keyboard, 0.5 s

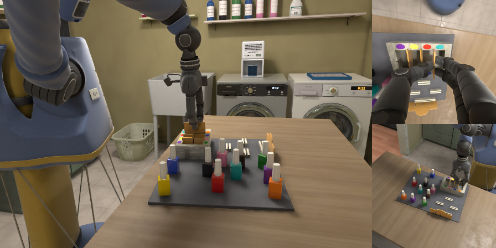R 19 259 874, 5 99 9, 17 -10 98, 0, tips 0 -10 176, 15 9 178, -15 10 177. Base. Camera 348, -1 29 96, 100 3 0

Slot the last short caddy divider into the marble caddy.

> d3 f2 j2
